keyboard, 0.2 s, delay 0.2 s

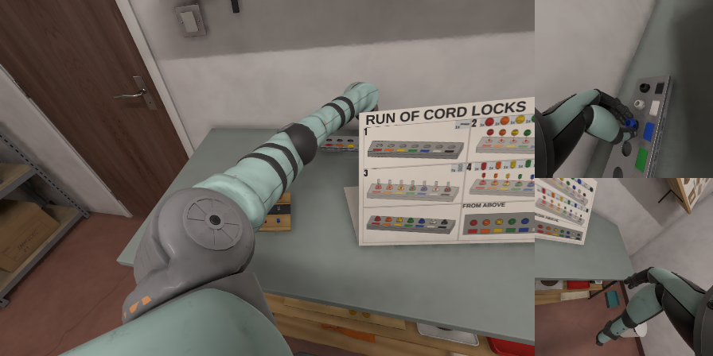R 404 237 -83, 0 100 0, 88 0 47, 81, tips 13 -10 103, 18 89 104, 3 90 105. L 295 478 657, 0 100 -1, -75 0 -66, 13, tips 12 -27 105, 21 -52 106, 6 -52 105. Base. Head 62 39. Camera 514, -9 68 73, 99 13 0

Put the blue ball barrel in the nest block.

L> x4
